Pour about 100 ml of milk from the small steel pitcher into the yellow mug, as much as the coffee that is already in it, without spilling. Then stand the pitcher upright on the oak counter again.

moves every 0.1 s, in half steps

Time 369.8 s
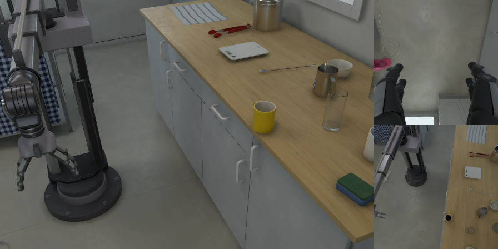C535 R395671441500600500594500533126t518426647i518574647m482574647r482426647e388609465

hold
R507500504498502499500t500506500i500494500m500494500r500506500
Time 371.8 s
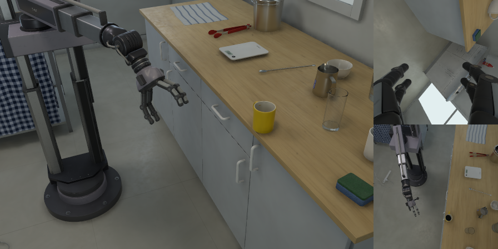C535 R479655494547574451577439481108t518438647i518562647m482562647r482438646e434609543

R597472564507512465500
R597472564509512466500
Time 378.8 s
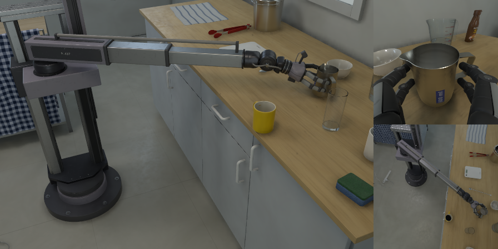C535 R639683586593531479478500402095t518443647i518554647m482554647r482446647e558664604

R512500499
R503500499500498500500
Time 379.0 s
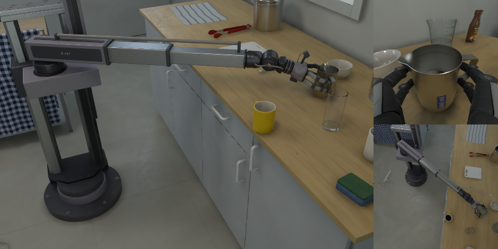C535 R641683586593531479478500402097t518443647i518556647m482556647r482445647e559664604

Rt500504500i500499500m500499500r500501500
Rt500510500i500492500m500492500r500509500
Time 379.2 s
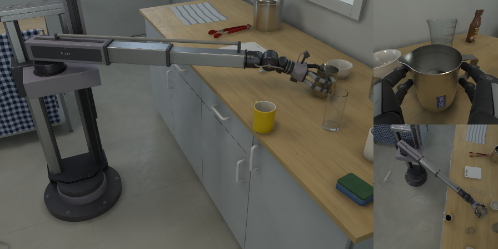C535 R641683586593531480479500402099t518443646i518557647m482557647r482443647e559664604

Rt500514500i500489500m500489500r500512500
Rt500510500i500489500m500489500r500512500
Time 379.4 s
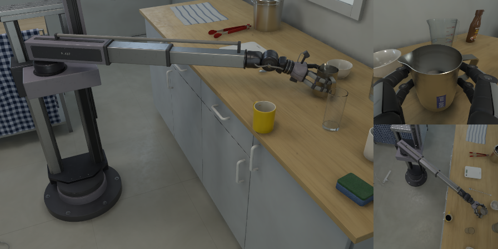C535 R641683586593531480479500402084t518451647i518551647m482551647r482450647e559664604

Rt500499500i500489500m500489500r500499500
Rt500502501i500486500m500485500r500515500
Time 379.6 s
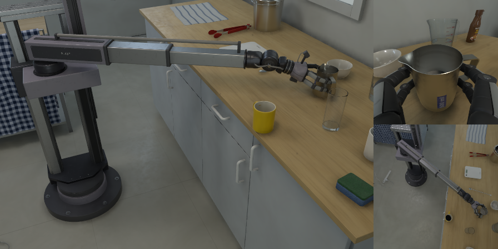C535 R641683586593531480479500402080t518452647i518548647m482549647r482450647e559664604

Rt500518499i500468495m500467495r500535495
R502500501t500534495i500454488m500453488r500554486
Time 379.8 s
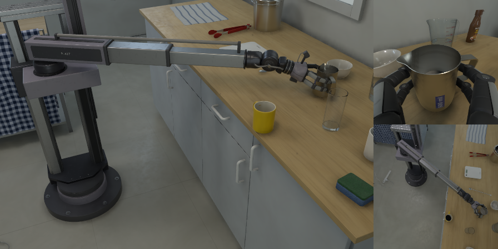C535 R641683585593531480479500402079t518450647i518546647m482547647r482449647e559664604

Rt500533494i500453487m500452487r500554485
hold
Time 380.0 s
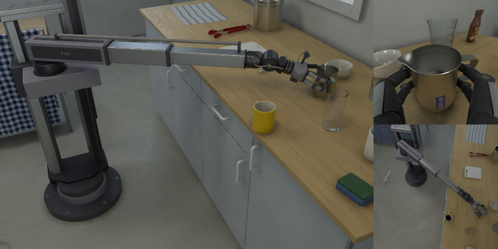C535 R641683585593531480479500402077t518453647i518546647m482547647r482451647e559664604

hold
hold
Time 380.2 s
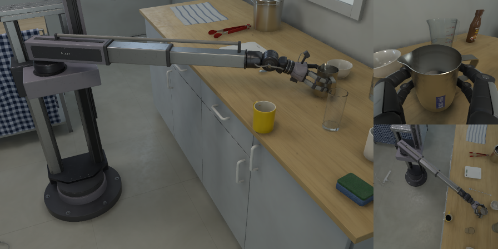C535 R641683585593531480479500402077t518453647i518546647m482547647r482451647e559664604

R500496500
R498486499e499486502
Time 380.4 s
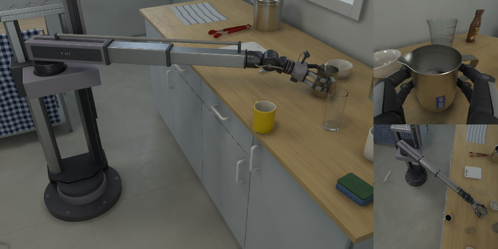C535 R641683585593531480479500402077t518453647i518546647m482547647r482451647e560664604

R497472501e499474502
R497466501e499470502
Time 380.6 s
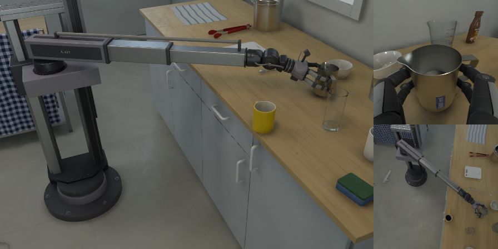C535 R641681586593531480479500402076t518453647i518546647m482547647r482451647e559661604

R500474500e500478500
hold
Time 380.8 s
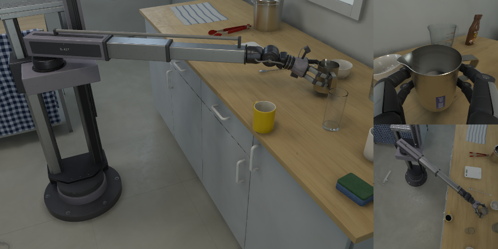C535 R641678586593531480479500402076t518453647i518546647m482547647r482451647e559658604

hold
hold
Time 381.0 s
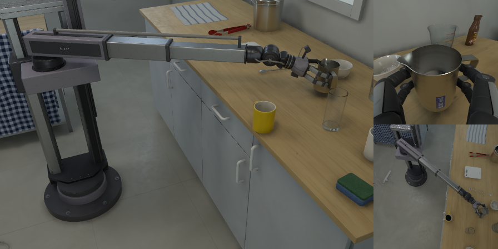C535 R641678586593531480479500402076t518453647i518546647m482547647r482451647e559658604

hold
R490498497500502500500
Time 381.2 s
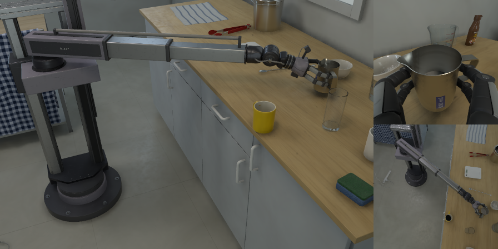C535 R641678585593531480479500402076t518453647i518546647m482547647r482451647e559658604

R478498495500504500500
R458496489498508499500
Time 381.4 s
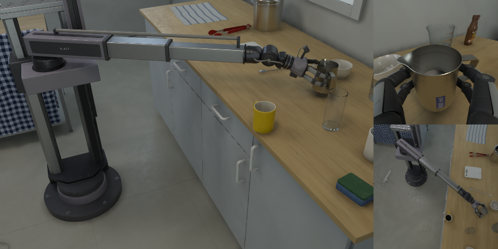C535 R640678585593531479478500402076t518453647i518546647m482547647r482451647e557658604

R443496483497510501500
R428498482496514500500
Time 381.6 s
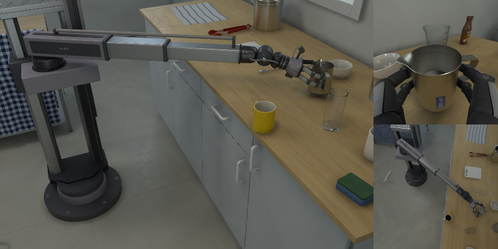C535 R633677583592531475474499403076t518453647i518546647m482547647r482451647e552658605

R415498481495518502500
R406496486493520501500
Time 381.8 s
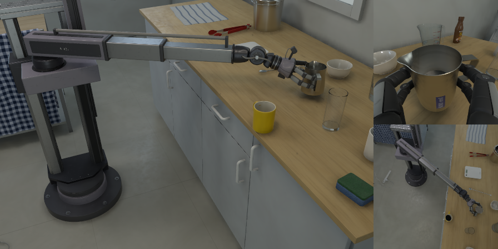C535 R624677581590531468468497405076t518453647i518546647m482547647r482451647e544658606

R401494485492524502500
R405494487490524501500
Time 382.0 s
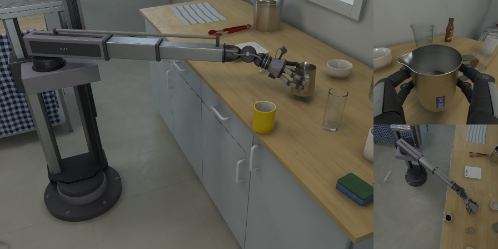C535 R615677579588530462462495408076t518453647i518546647m482547647r482451647e535658610

R403494486487526502500
R405494487488526505500
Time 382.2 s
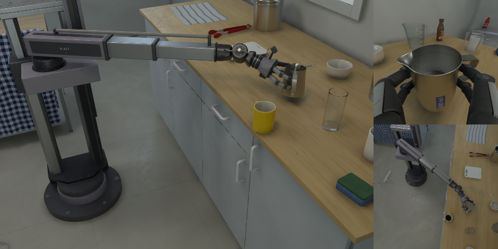C535 R602676577582529451451490413076t518453647i518546647m482547647r482451647e527658613

R405492490488528505500
R410492490486528504500
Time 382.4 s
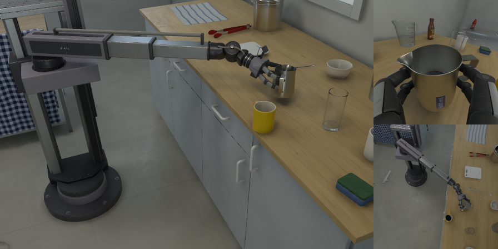C535 R591675575576528441443485419076t518453647i518546647m482547647r482451647e520658617

R412494487486528506500
R414492483486528509500
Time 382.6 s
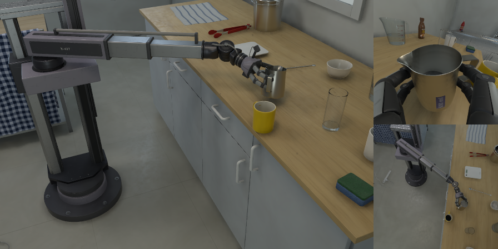C535 R583675574571527434437481425076t518453647i518546647m482547647r482451647e514659621

R416488482485528510500
R418488479484530512500
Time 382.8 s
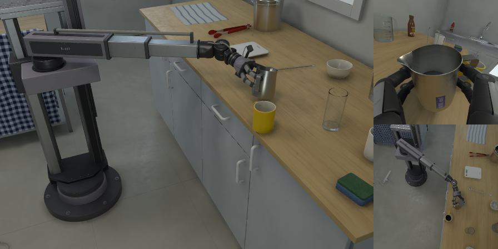C535 R574674572562525426430475433076t518453647i518546647m482547647r482451647e510659624

R425490475487530511500
R428488470486530513500
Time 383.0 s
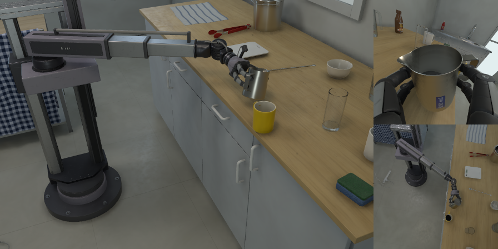C535 R564673569552523418424468443076t518453647i518546647m482547647r482451647e507659625

R434488467488530514500
R439488462488530514500
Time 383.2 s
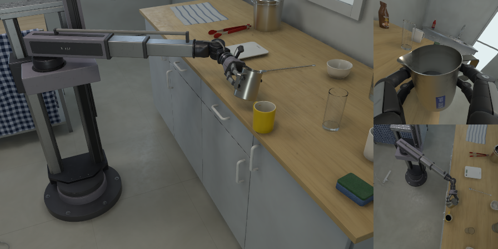C535 R554671565539520410419460456076t518453647i518546647m482547647r482451647e506659625

R443486458489530517500
R450486453489530517500
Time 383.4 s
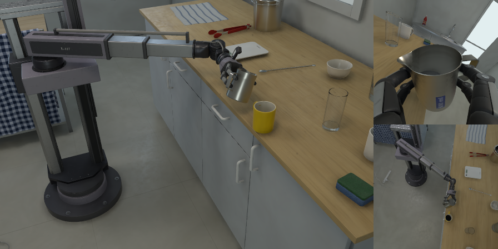C535 R548670560527518405418454467076t518453647i518546647m482547647r482451647e506659623

R459486446491530518500
R466486441491530520500
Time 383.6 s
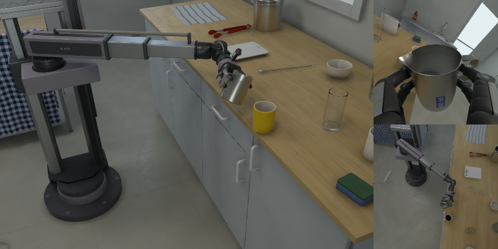C535 R543668554515516402418447479076t518453647i518546647m482547647r482451647e509659620

R472484437491530520500
R482482436492530519500
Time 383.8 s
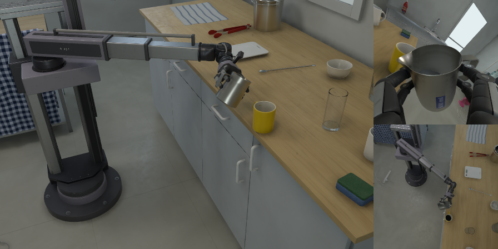C535 R540667549506514401420442487076t518453647i518546647m482547647r482451647e513659614

R492482434494528520500
R504484434496528520500
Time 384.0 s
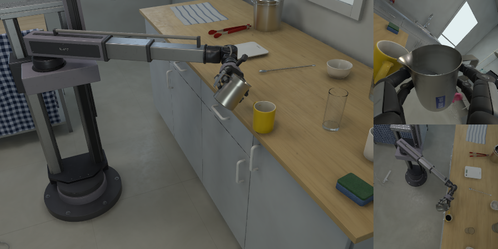C535 R538665542494511401423436498076t518453647i518546647m482547647r482451647e519658607

R511484433496526520500
R517488443496522516500t500536492i500448483m500447483r500556482
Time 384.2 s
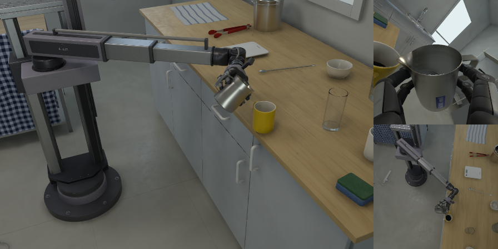C535 R538663532480508402430429508076t518453647i518546647m482547647r482451647e527658600

R520488454497518514500
R517492468497512510500
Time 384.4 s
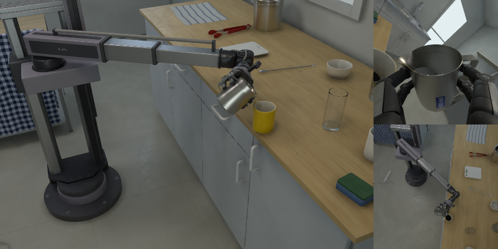C535 R540662527473506404435425514076t518453647i518546647m482547647r482451647e533658594

R510494481499508506500
hold
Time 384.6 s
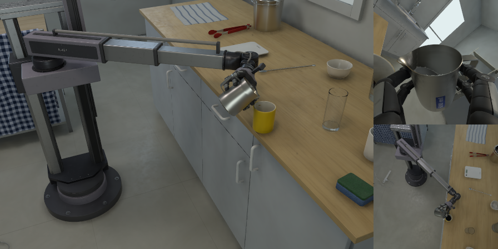C535 R542662525470505405437424516076t518453647i518546647m482547647r482451647e537659591

hold
R499498502
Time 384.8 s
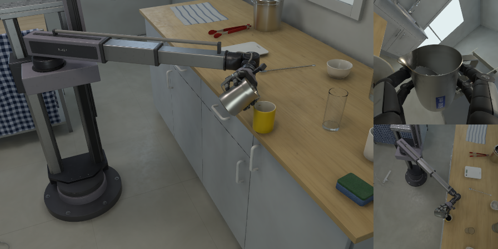C535 R542661524469505405437424517076t518453647i518546647m482547647r482451647e537659591

hold
R500498500
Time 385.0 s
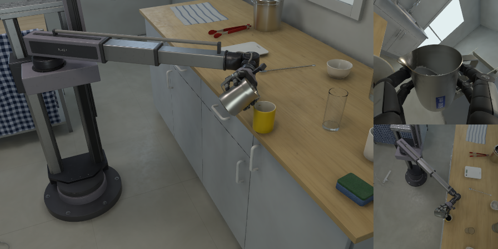C535 R542662524469505405437424516076t518453647i518546647m482547647r482451647e537659591

hold
hold
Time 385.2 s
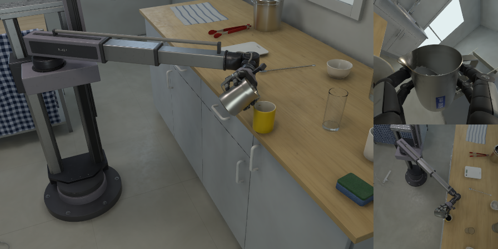C535 R542661524469505405437424516076t518453647i518546647m482547647r482451647e537659591

hold
hold
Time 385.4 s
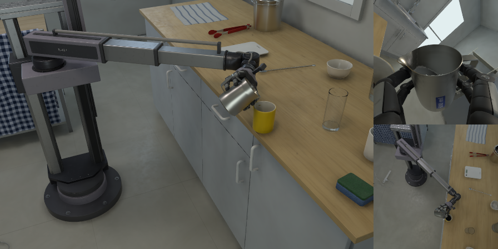C535 R542661524469505405437424516076t518453647i518546647m482547647r482451647e537659591

hold
hold
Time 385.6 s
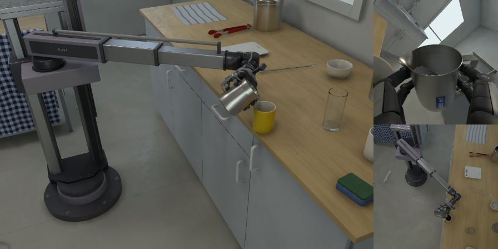C535 R542661524469505405437424516076t518453647i518546647m482547647r482451647e537659591

hold
hold
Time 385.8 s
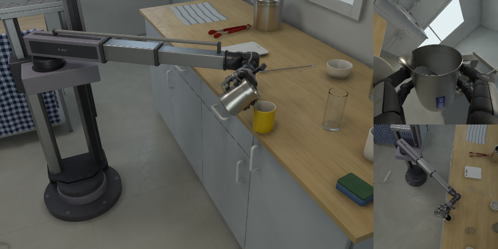C535 R542661524469505405437424516076t518453647i518546647m482547647r482451647e537659591

R502492501500500509500
R504486500500500516500
